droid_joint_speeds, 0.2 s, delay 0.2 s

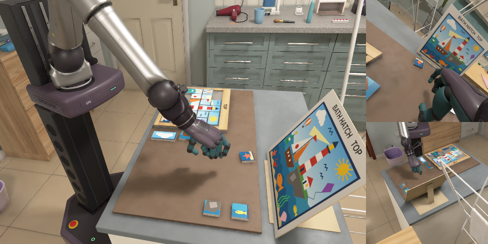R joints 17 43 15 99 47 10 -75, 615 11 57, 0 0 -100, 93 36 0, 37, tips 15 11 113, 15 83 115, 7 43 74, -10 40 66, -21 39 60. Torso joints 718. Camera 883 -477 579, -48 66 -58, 83 55 -5

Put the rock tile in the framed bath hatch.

[0.13, 0.42, -0.17, -0.72, -0.15, 0.41, 0.02, 0.61, 0.000, 0.000, 0.000, 0.000, 0.000, 0.000, 0.000, 0.000, 0.000, 0.000, 0.000, 0.000, 0.000, 0.000, 0.000, 0.003]
